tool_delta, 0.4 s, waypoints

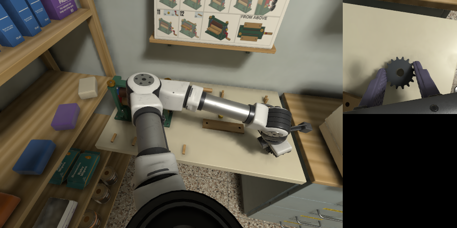R 371 554 313, 42 89 18, 27 7 -96, 44. Base. Head 10 50. Camera 604, 0 76 65, 100 0 0

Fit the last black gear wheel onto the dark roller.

R436420449518452519490 B500500500 E499500
